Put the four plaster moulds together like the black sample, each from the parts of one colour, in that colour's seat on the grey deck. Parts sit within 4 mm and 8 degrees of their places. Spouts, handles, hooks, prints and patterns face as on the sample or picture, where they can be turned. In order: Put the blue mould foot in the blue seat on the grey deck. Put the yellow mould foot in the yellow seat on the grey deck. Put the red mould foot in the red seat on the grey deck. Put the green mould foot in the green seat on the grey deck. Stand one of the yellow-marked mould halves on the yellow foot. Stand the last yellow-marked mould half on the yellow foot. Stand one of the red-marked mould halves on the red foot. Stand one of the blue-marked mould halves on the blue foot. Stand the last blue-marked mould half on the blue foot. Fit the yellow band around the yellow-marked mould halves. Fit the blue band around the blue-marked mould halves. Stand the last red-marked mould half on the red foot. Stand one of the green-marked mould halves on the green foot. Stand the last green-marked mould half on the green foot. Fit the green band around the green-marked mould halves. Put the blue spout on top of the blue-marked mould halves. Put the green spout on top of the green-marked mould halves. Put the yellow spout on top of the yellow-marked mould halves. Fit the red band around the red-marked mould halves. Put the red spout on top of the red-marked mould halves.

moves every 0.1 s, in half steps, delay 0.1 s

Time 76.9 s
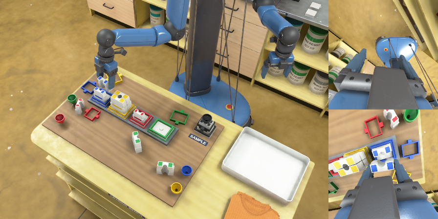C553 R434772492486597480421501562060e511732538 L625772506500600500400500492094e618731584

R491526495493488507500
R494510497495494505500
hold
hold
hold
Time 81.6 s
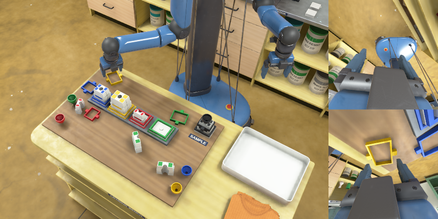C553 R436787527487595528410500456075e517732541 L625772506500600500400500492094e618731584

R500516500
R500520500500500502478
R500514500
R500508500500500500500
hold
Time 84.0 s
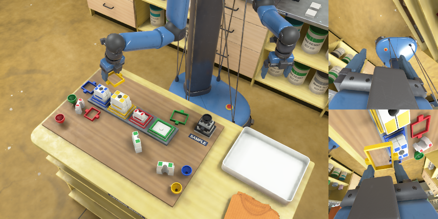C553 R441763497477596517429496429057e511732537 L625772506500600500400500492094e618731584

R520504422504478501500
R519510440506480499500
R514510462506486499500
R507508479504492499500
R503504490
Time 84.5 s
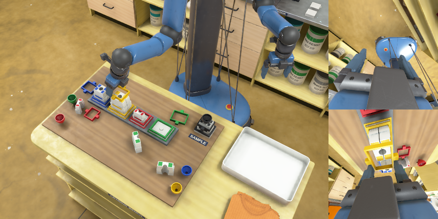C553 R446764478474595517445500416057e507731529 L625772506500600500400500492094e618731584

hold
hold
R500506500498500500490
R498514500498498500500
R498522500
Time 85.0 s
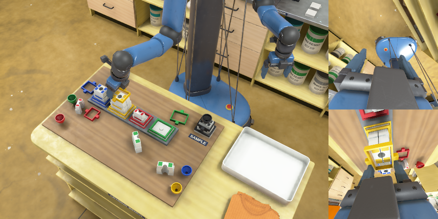C553 R447765476474595516446500416057e507731529 L625772506500600500400500492094e618731584

R500526500
R500530500
R500532500
R498528502
R500522502
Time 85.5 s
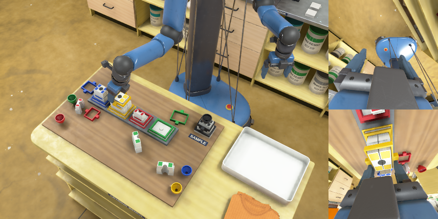C553 R447772476474595516447500415056e508731530 L625772506500600500400500492094e618731584

R498518502502500502500
R498516502
R498520502502500502500
R495524503
R495526503
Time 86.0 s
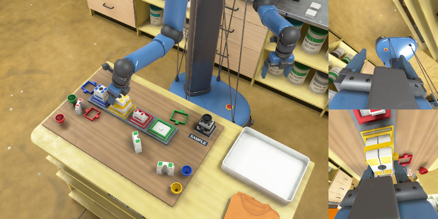C553 R446775476473595516447500415056e508731530 L626772507500600500400500492094e618731584

hold
hold
R498514502500500502505
R500504500500500500515
R500502500
hold
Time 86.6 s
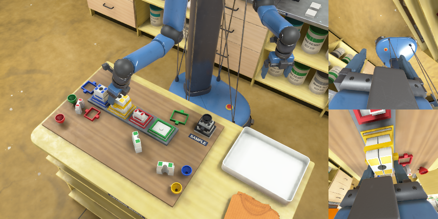C553 R446775476474595517447500415056e508731530 L625772506500600500400500492094e618731584

hold
hold
hold
hold
hold
R500484500
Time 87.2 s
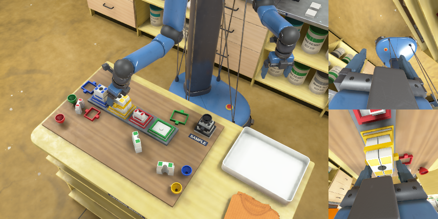C553 R446775476474595516447500415071e508731531 L625772506500600500400500492094e618731584

R500468502500500500497
R493450505498500500500
R482442511
R455460532498502502500
R425488551496506501500
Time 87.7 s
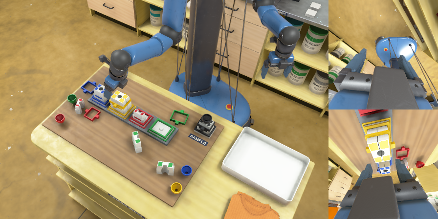C553 R443764478473595515447498415068e507731529 L625772506500600500400500492094e618731584

R414512560496506501500
R414526560496504501500
R420540561496504499500
R426548560496504497500
R434558559499502494500
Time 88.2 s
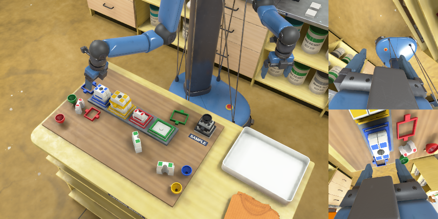C553 R420770494475596512443495418068e501730530 L625772506500600500400500492094e618731584

R443564558499500492500
R454560552499500492500
R463550543499500494500
R477534529501500496500
R487520518501500496500
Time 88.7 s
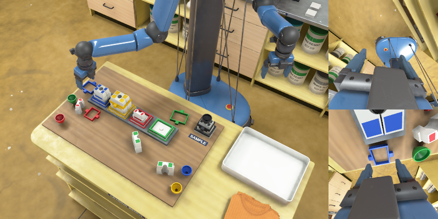C553 R407785508482598511442499419068e492728531 L625772506500600500400500492094e618731584

R495510509
hold
hold
R500506500
R502512500502500502500
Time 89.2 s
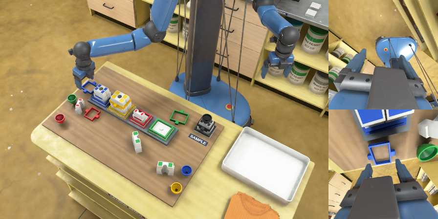C553 R405787510483598512442500419068e490728531 L625772506500600500400500492094e618731584

R502516500
R500518500500500500479
R500514500
R500508500
hold
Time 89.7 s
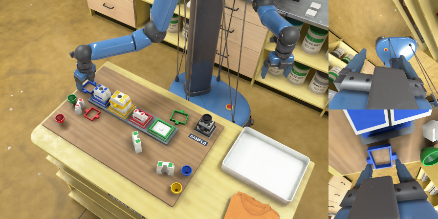C553 R406792510483598512442500419068e490728531 L625772506500600500400500492094e618731584

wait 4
R500500500500500500495
hold
hold
R500486500
R500470500
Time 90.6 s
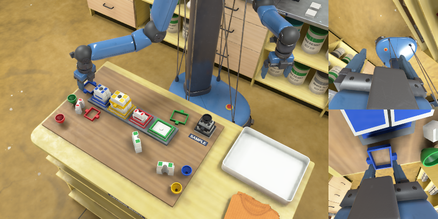C553 R406792510483598512442500419050e490728531 L625772506500600500400500492094e618731584

R505446495
R510426487500498500500
R520414477
R529416466498498500500
R546438450498496500500
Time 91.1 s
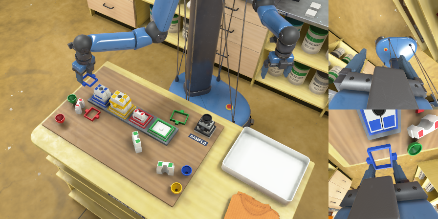C553 R409773506482598512443499418050e492728530 L625772506500600500400500492094e618731584

R558466440500496498500
R555492444
R547508455500498498500
R533512471500498498500
R519508483
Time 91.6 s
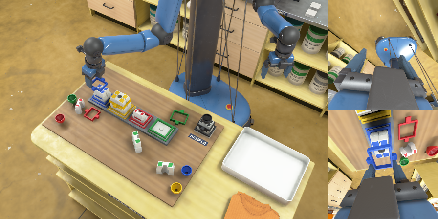C553 R423768492482598511445500416050e497729529 L625772506500600500400500492094e618731584

hold
R502502498
hold
hold
R500508500500500500490
R498518502
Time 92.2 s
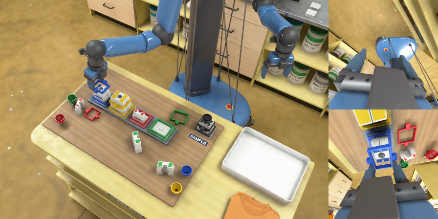C553 R424769491483598511445500416050e498730529 L625772506500600500400500492094e618731584

R498528502
R500532500
R502530500
R500524500
R500520502502500502500
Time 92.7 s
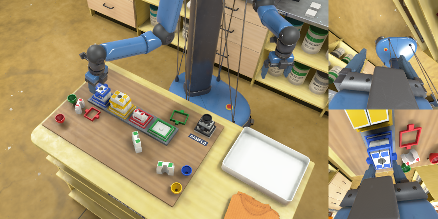C553 R424776491483598511445500416050e499730529 L625772506500600500400500492094e618731584

R498518502
R498520502502500502500
R497526504503500505500
hold
hold
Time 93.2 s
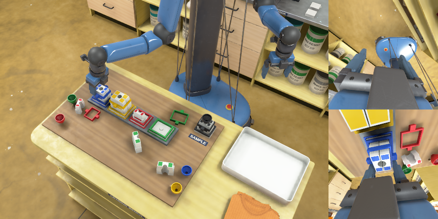C553 R424778491482598512445500416050e499730529 L626772507500600500400500492094e618731584

R498514502502500502505
R500504500500500500515
R500502500
hold
hold
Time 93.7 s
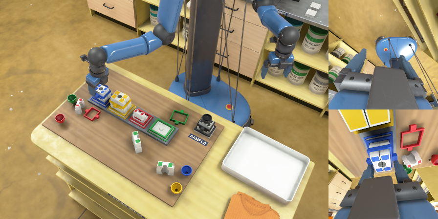C553 R424778491482598512445500416065e500730529 L625772506500600500400500492094e618731584

hold
hold
hold
hold
R500488500
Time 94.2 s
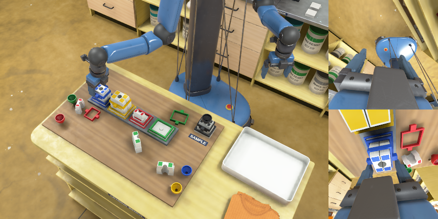C553 R424778491481598512445500416065e500730530 L625772506500600500400500492094e618731584

R500474500500498500507
R494456497500496498500
R483448491501492496500
R457470475498480490500
R433500460496470483500
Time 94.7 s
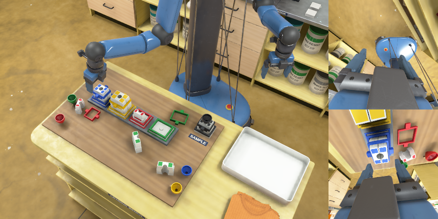C553 R422769490482598511448500414071e497729528 L625772506500600500400500492094e618731584

R429524451493468483500
R439538450491470482500
R453540461492476485500
R466532469494482489500
R481522481495490495500
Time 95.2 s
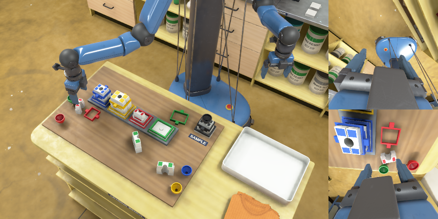C553 R406775478497600503474502404072e477720517 L625772506500600500400500492094e618731584

R489512490496494497500
hold
hold
R500500500
hold
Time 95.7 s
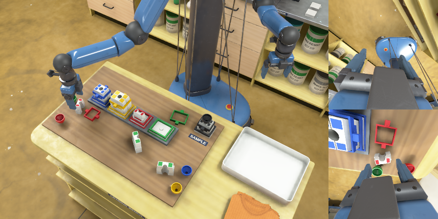C553 R403779475500600500479500402072e472717515 L625772506500600500400500492094e618731584

R500502500
R500508500
R502516500
R502528500
R502538500
R500534500
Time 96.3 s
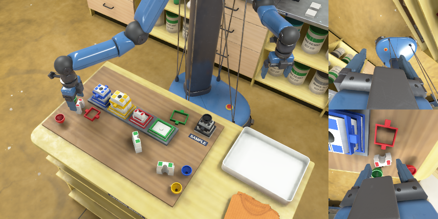C553 R403783475500600500479500402072e472717515 L625772506500600500400500492094e618731584

R498528500500500500476
R498518500
R500508500
R500504500
hold
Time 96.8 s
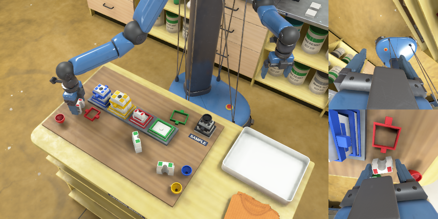C553 R403789475500600500479500402061e471716514 L625772506500600500400500492094e618731584

hold
hold
R502500500500500500493
R502500500500500500504
hold
hold
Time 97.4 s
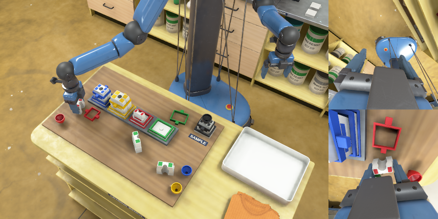C553 R403789475500600500479500402053e471716514 L625772506500600500400500492094e618731584

R500488500
R502472498498502500500
R518448491496514499500
R539432484494530499500
R558430478490542498500
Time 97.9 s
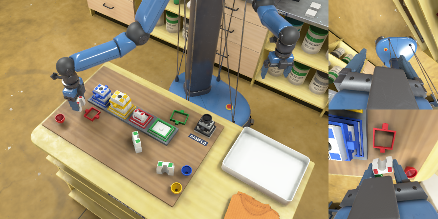C553 R406781473500600498472498404053e473718515 L625772506500600500400500492094e618731584

R571436472488550498500
R577444471490554497500
R579450474490556497500
R579456476490556497500
R580462480491554495500
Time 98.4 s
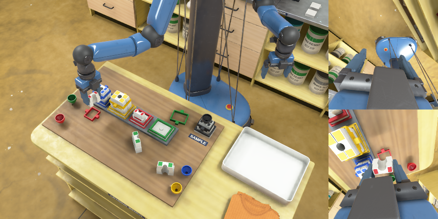C553 R426765467498599489430490430053e488725520 L625772506500600500400500492094e618731584

R583470486493552493500
R586476491495552493500
R588484495497552493500
R587494499497552493500
R587502503499552492500
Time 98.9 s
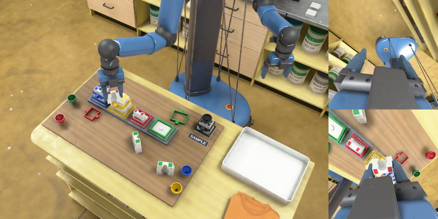C553 R450759464496599485404492473053e501730526 L625772506500600500400500492094e618731584

R584508505501550492500
R578518506505550493500
R571528509509552491500
R560544505512552490500
R547560497514552490500
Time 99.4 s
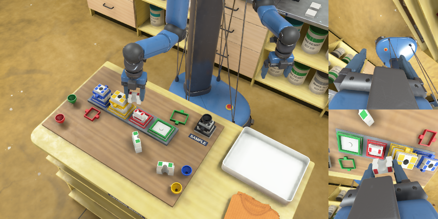C553 R471764466497600492402498522053e512732535 L625772506500600500400500492094e618731584

R528562488511544494500
R513556480507534497500
R507542483502524498500
R504524488500514500500
R501508494500506500500
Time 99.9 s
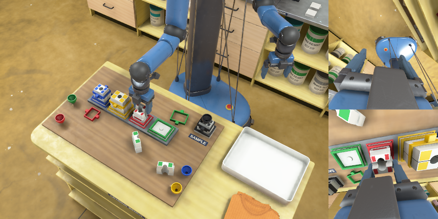C553 R477779463500600500415500553053e512732534 L625772506500600500400500492094e618731584

hold
hold
hold
R500502498498500500500
R500506498496500497500
R500512498
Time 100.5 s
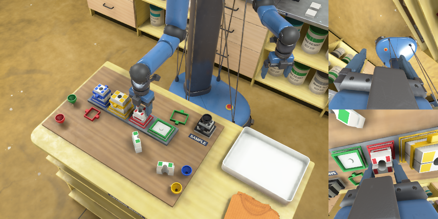C553 R477780462500600499416500554053e512732533 L625772506500600500400500492094e618731584

R500518500
R500514500
R500508500
R500504500
hold
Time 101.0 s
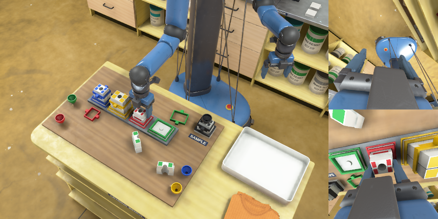C553 R477783462501600499416501554053e512732534 L625772506500600500400500492094e618731584

hold
R500500500500500500515
hold
hold
hold
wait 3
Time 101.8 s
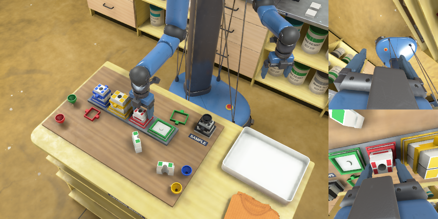C553 R477783462501600499416501554068e512732534 L625772506500600500400500492094e618731584

hold
R500488502
R500474502500500500517
R500456500
R497442491500504500500
R493446465500518500500
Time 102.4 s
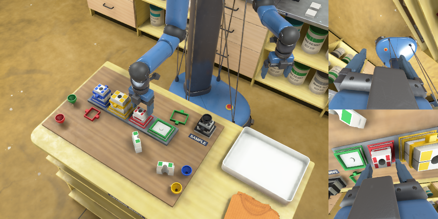C553 R477776462501600499416501555068e512732533 L625772506500600500400500492094e618731584

R489460438500534498500
R486478419498544498500
R484496408498550500500
R484508408500550500500
R484514417500548500500
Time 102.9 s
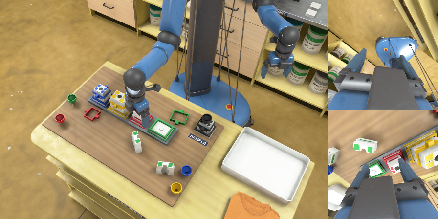C553 R474769442501600498442502582085e505728517 L625772506500600500400500492094e618731584

R484520431500542500500
R486522447502532500500
R491516466502522500500
R495510481502512500500
hold
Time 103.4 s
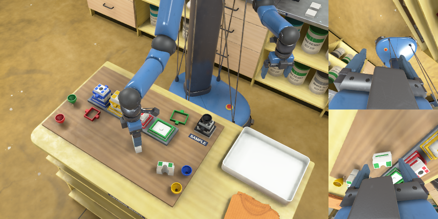C553 R471774427501600500470500596085e500722501 L625772506500600500400500492094e618731584

hold
R500500500
R500500500
R500500500
R500506500498502502500
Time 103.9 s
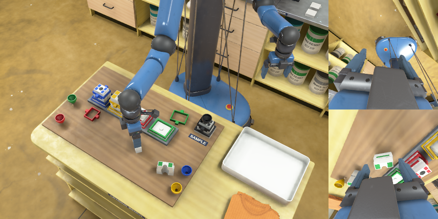C553 R470774426500600500471500596085e499721500 L625772506500600500400500492094e618731584

R500514500
R502522502
R502530502
R500536500
R500536500
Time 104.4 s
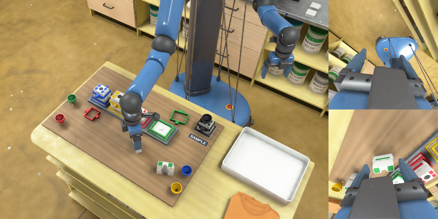C553 R471780426500600500472500596085e500722501 L625772506500600500400500492094e618731584

R500530500
R500522500500500500476
R500512500
R500506500
hold
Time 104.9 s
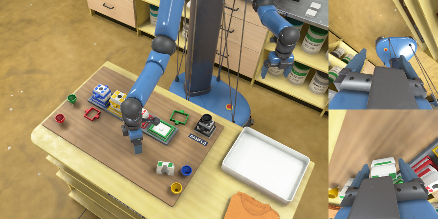C553 R471787426500600500472500596085e500721500 L625772506500600500400500492094e618731584

hold
R500500500
hold
hold
R500500500500500500493
R500500500500500500504
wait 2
R500488500
R504474503500498500500
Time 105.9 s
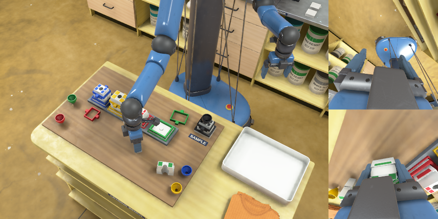C553 R471787426500600500472500596066e500721500 L625772506500600500400500492094e618731584

R517458511500486500500
R535446522500470500500
R550454530502456498500
R562468534502450498500
R564484534502448500500
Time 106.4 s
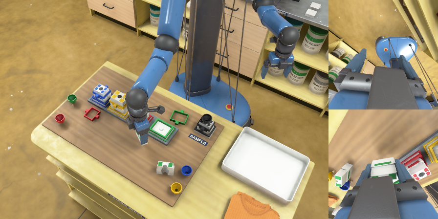C553 R477777430500600500452500588066e503724506 L625772506500600500400500492094e618731584

R560498533500450500500
R550506528500456498500
R541508522500466498500
R528508516500476500500
R517506509500486500500
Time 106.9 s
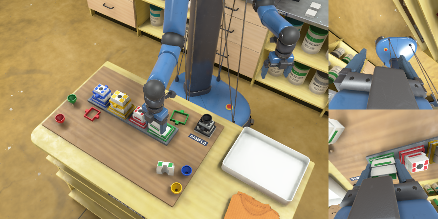C553 R492776439500600500420500560066e510728516 L625772506500600500400500492094e618731584

R508502503
hold
R500498500500500500500
hold
hold
hold
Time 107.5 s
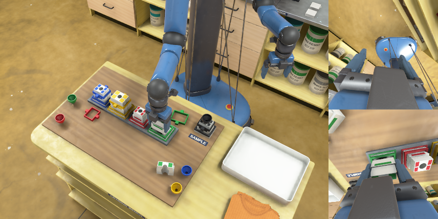C553 R495777440500600500416500554066e511729518 L625772506500600500400500492094e618731584

R500504500
R500508500498500500500
R500510500
R500510502
R500508500
R500506500
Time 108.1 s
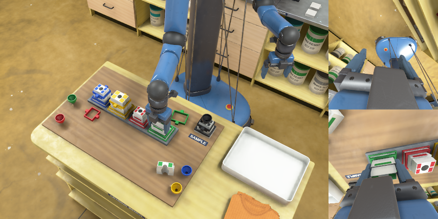C553 R495779440500600499416501554066e511729518 L625772506500600500400500492094e618731584

R500506500
R500508500
hold
hold
R500502500500500500515
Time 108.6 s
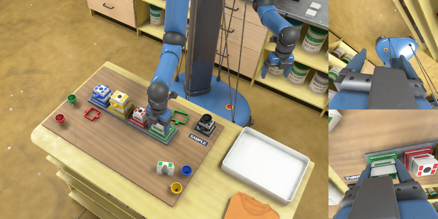C553 R495781440500600499416500554066e511729518 L625772506500600500400500492094e618731584

hold
hold
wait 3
R500498500
hold
hold
